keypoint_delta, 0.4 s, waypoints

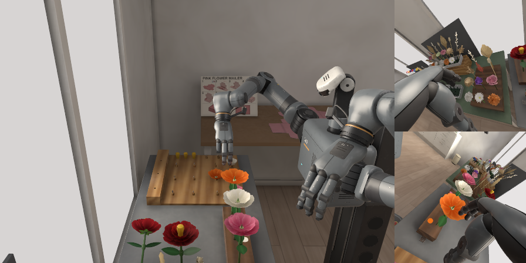R 113 639 1148, -1 100 -1, -4 -1 -100, 86, tips 17 -4 123, 28 98 124, 6 98 124, -13 40 67. L 274 439 599, -1 100 0, 80 1 60, 96, tips 17 13 122, 29 -106 123, 6 -107 125, -18 -107 121. Base. Camera 910, 0 42 91, 100 1 0

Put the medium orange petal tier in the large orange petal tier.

R486580625499500497503501506t499500500i500500500m500500500r500500500 L500500500 B500500500
